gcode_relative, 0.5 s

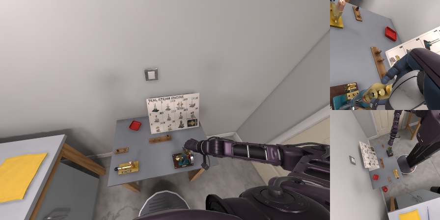R 331 -181 221, 0 0 -100, 74 68 0, 15, tips 13 20 105, 12 59 105, 5 37 62, -8 34 55, -18 33 50. Base. Camera 127 -17 830, 65 -11 -75, -17 -99 0

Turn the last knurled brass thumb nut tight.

G91 G1 X-3.3 Y-26.3 Z1.1 A2.8 B2.6 C0.3 S15.3
